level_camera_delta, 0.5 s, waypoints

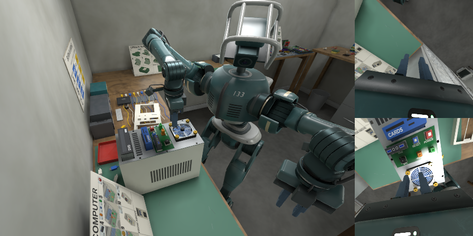R -7 428 543, 1 100 1, -23 0 97, 25. L 286 433 213, 0 100 0, 78 0 -63, 27. Base. Camera 759, 1 60 80, 100 -2 0

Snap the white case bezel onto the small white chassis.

R485505498500483500500 L500500500 B500500500
